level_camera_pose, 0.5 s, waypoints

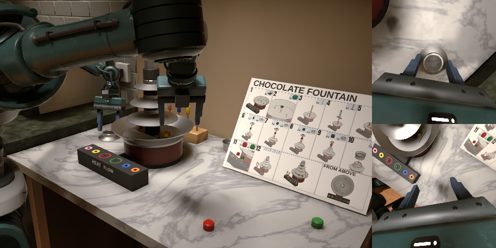R -14 274 834, -4 91 41, 100 0 9, 78. L -293 450 1253, -6 97 -23, -97 -1 23, 61. Base. Camera 487, 0 32 95, 100 -1 0
R497569459496591541600500509078 L427613563494597477403499523061 B500500500

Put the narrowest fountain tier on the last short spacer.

R497568459 L427615563494597477403499523021
